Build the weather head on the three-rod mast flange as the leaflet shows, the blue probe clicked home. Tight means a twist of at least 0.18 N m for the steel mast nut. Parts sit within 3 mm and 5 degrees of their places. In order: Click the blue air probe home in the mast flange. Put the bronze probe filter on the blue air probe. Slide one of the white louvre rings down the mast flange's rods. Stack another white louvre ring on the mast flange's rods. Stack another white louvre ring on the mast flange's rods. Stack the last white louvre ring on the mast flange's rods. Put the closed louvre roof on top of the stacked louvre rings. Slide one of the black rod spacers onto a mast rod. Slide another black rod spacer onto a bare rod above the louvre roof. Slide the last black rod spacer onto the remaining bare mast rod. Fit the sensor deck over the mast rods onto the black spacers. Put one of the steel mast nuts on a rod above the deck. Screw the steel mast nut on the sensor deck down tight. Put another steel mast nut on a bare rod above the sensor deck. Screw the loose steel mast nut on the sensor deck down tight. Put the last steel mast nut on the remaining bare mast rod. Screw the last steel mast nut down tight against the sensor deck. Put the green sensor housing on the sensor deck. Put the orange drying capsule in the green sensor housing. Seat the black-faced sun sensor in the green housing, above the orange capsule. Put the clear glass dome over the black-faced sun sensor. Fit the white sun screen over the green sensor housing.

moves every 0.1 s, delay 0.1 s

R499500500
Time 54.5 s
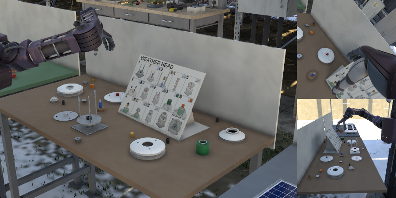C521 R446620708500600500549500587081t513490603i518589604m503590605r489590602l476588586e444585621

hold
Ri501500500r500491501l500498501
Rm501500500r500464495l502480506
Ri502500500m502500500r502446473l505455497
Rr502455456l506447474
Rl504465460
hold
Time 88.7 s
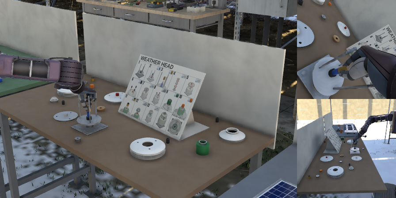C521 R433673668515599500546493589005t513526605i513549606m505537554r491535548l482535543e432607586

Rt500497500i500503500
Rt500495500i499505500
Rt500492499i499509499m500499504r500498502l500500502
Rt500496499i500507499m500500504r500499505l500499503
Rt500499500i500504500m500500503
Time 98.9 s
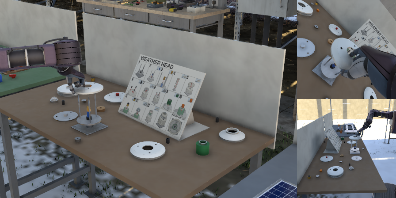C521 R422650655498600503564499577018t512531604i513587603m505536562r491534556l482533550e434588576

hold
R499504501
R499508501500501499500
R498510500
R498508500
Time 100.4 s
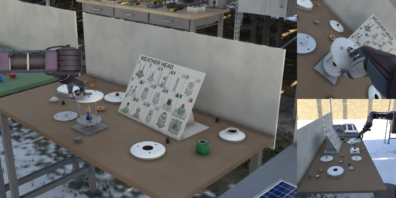C521 R422660655499600502566499575018t512531604i513587603m505536562r491534556l482533550e434595577

R499526500e499515502
R499526500
R498526501
R499525501
R499525500
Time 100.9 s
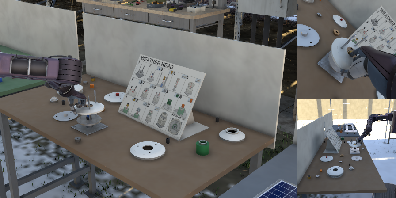C521 R422673655499600502565499576018t513531604i513587603m505536562r491534556l482533550e433605579

R499523500
R499519501
R499511501
hold
hold
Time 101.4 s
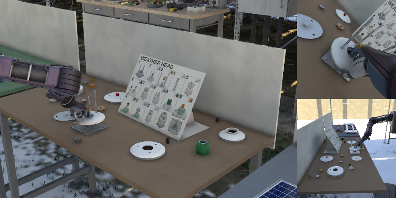C521 R422685655499600502565499576018t513531604i513587604m505536562r491534556l482533550e431613579

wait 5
Rt500493500i500500501
Ri500500501
Rt501493500i500500499
Rt500492500i500500499
R499501501t499491500
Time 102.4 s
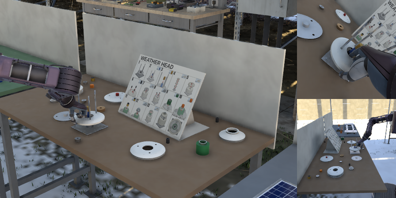C521 R422685655499600502565499576024t513524604i513586604m505536562r491534556l482533550e431613579

Rt498493500
hold
hold
Ri500501500
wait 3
R500493501e502491502
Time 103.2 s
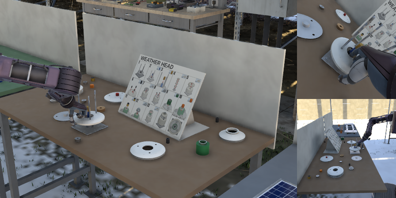C521 R422685655499600502565499576032t511516604i513586604m505536562r491534556l482533550e431613579

R500484502
R499472502
R499464500t500501500i500500499
R499459500
R499458500e503470497
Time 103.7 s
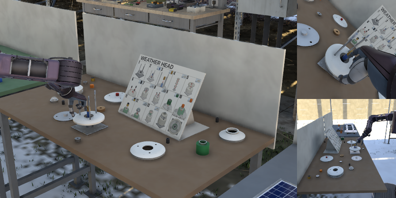C521 R423672656499600502565499576032t511516604i513586603m505536562r491534556l482533550e433605579

R499458501e502468498
R498462501
R498469501
R499479501
R500489501
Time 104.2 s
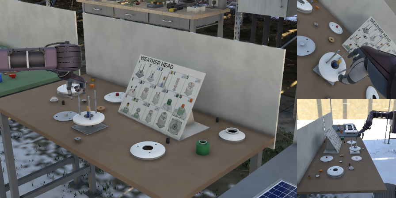C521 R423653656499600502565499576031t511517604i513586603m505536562r491534556l482533550e434591577

hold
hold
hold
R503487496t502483500i500493502
R510478491
R522491481500501500500i500494502e499492473
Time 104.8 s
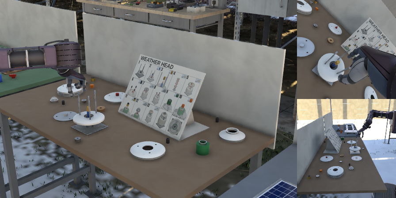C521 R423651656499600502565499576032t511517604i513586603m505536562r491534556l482533550e434588575

R533511472500502499500e498503467
R539522467t500498500e497510463
R539523467500502499500
R538523468
R538524468
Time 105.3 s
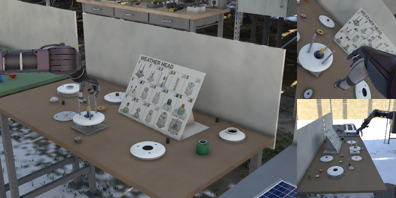C521 R441654641500600502567498574045t513500605i513579605m505536562r491534556l482533550e433590559

R539524467500502499500
R538523467e495506481
R538522467499502499500
R538522468499502499500
R538523468
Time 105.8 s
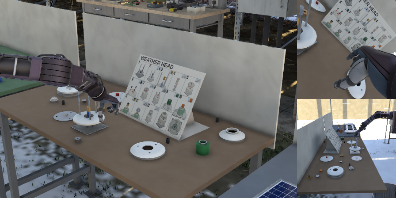C521 R462667624501600502569498572045t513500605i513579605m505536562r491534556l482533550e430594547

R538523468500502499500
R538522468e500512501
R537522469500502499500e500518503
R530523474e500521505
R520522483
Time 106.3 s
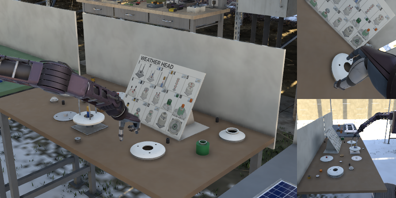C521 R483679606501600502572498570045t513500605i513579605m505536562r491534556l482533550e429600546

R510514491
hold
hold
hold
hold
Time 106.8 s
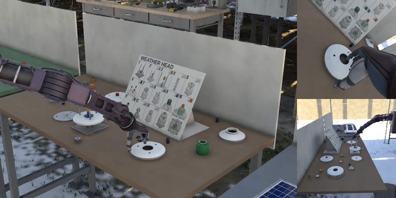C521 R489686601502600502572498570045t513500605i513579605m505536562r491534556l482533550e429606548

hold
R498499501
hold
hold
R499509500
R499518500
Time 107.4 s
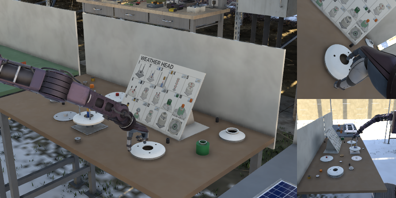C521 R489686602502600502572497570045t513500605i513579605m505536562r491534556l482533550e429606548

R499521500
R499518500
R499510500
hold
hold
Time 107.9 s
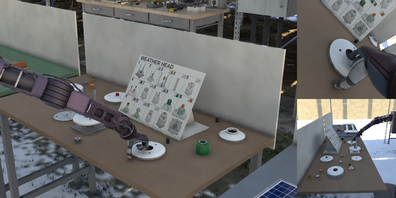C521 R489695601502600502572498570045t513500605i513579605m505536562r491534556l482533550e428613551

R498499501
hold
hold
Rt501504500
Rt502512501
Rt501513501
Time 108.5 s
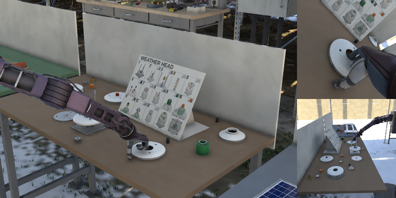C521 R489695601502600502572498570043t513502605i513579605m505536562r491534556l482533550e428613551

Rt500513501
Rt501513500
Rt501513499
Rt500513499
Rt501513498
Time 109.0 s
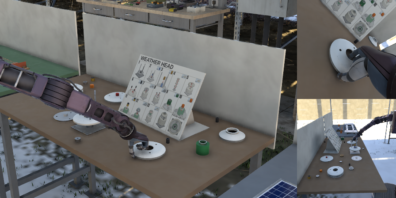C521 R489695601502600502572498570024t515521605i513579605m505536562r491534556l482533550e428613551

Rt500513497
Rt500513497
Rt499513497
Rt499513496
R499498500t499513496
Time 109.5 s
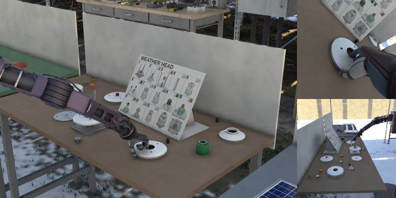C521 R489695601502600502572498570019t514529605i513585604m505536562r491534556l482533550e428613551

R499493501t500513496
R498487501
R498485500
R498486500
R498491500
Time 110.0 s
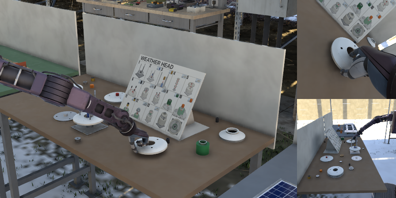C521 R489690601502600502572498570018t512532604i513587603m505536562r491534556l482533550e429610550

hold
hold
hold
R492486507e502484498
R484474513500499500500e501476492
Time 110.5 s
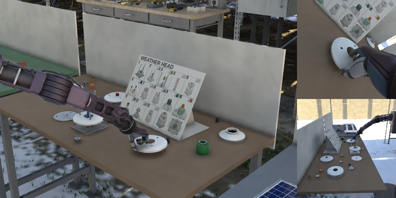C521 R489689601501600502572498570018t513532604i513587603m505536562r491534556l482533550e429609549

R474469521e498480487
R466471527500499500500
R464472529500499500500
R464472529500498501500
R464472530
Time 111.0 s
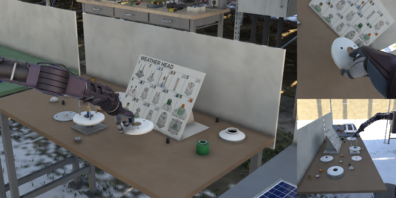C521 R474673613502600501570498571018t513532604i513587603m505536562r491534556l482533550e428600544

R464473530500498501500
R464473530
R464473530500499501500e505487511
R464473530500498501500
R464473529500498501500
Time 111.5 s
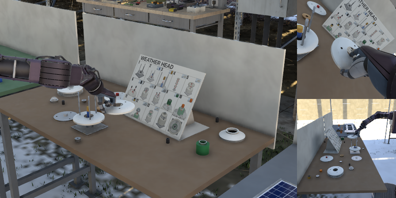C521 R455659629500600502569499573018t513532604i513587603m505536562r491534556l482533550e430595546

R464473529500498501500
R464472530500498501500
R464473530e505483529
R464473529500499501500
R464473529500498501500e502478532
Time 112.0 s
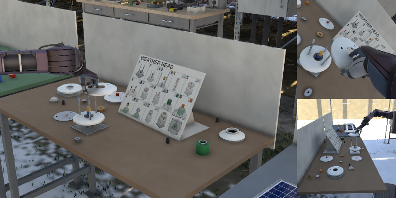C521 R436645644499600501567500575017t512532604i513587603m505536562r491534556l482533550e433588559

R465477528500498501500e500479535
R472497523
R481519516
R490530508
R496530502
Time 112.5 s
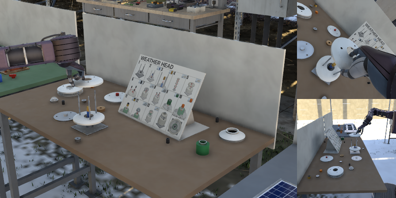C521 R422643655498600501565501576017t512532604i513587603m505536562r491534556l482533550e433584575

R499518500
R499506500
hold
hold
R499503500
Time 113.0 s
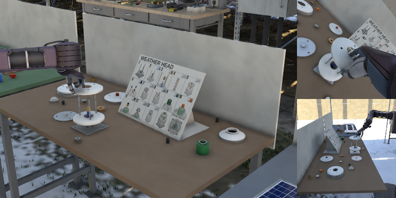C521 R422650655498600501565501576017t512532604i513587603m505536562r491534556l482533550e434590576

R499507500
R499510500
R499509501
R498505501
hold
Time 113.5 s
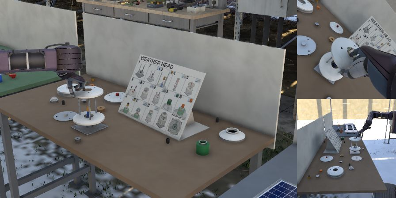C521 R422654655498600501565501576017t512532604i513587603m505536562r491534556l482533550e434592576

hold
R499500500
R499501500
R499508501e500503502
R499516501
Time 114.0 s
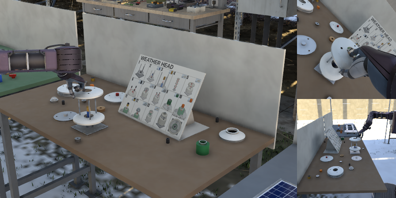C521 R422655655498600501565501576017t512532604i513587603m505536562r491534556l482533550e434593576

R498523501
R499526500
R499526500
R498526500e498516504
R498526501
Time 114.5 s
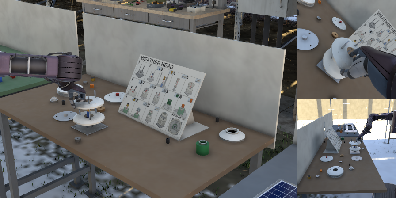C521 R422667655498600501565501576017t513532604i513587603m505536562r491534556l482533550e434601577

R499526501
R499524500
R499520500
R499511501
hold
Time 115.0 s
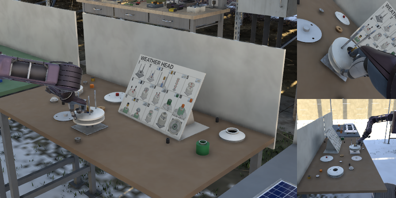C521 R422680655498600501565501576017t513532604i513588603m505536562r491534556l482533550e432609579

hold
R498499500
Rt500496500i500500501
Rt500494500i500499500
Rt501494500i500499500
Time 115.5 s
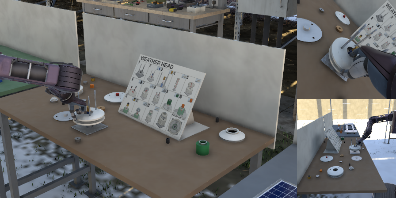C521 R422680655498600501565501576020t513530604i513589603m505536562r491534556l482533550e432610578

Rt501493500
Rt499492500
Rt498491500
hold
hold
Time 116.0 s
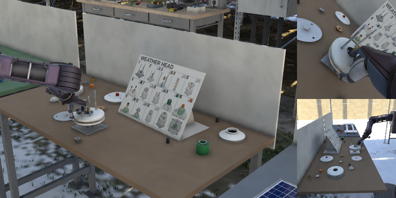C521 R422680655498600501565501576030t512519604i513588603m505536562r491534556l482533550e432610578

hold
hold
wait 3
R499491501
R500481502
R500469502e504477499
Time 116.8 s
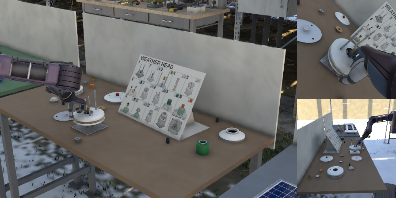C521 R422679655498600501565501576033t511517604i513588603m505536562r491534556l482533550e432609578

R499459501e504470499
R499455500e503468497
R499456500500500501500e502469496
R499464501
R498474501
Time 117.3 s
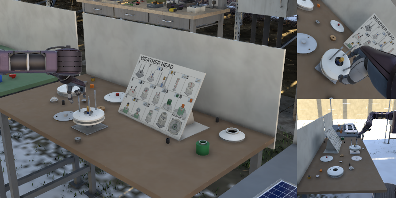C521 R422659655497600502565501576033t511517604i513587603m505536562r491534556l482533550e434595577

R499486501
R499495501
hold
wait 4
R499501500
hold
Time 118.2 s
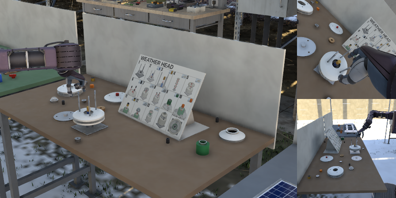C521 R422652656497600502565501576032t511517604i513587603m505536562r491534556l482533550e434590576

hold
hold
R502495500500493499500
R505492498501486499500
R506490496501483499500
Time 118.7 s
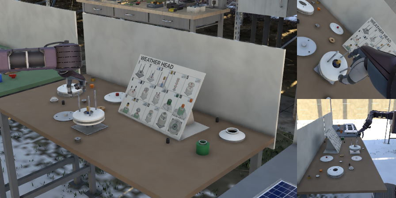C521 R423651655497600501562501578032t511517604i513587603m505536562r491534556l482533550e434590575

R507490496501483499500
R507490497501483499500
R507491498500483499500e498486488
R506492497500484500500e498487490
R505492498501486500500e498490492
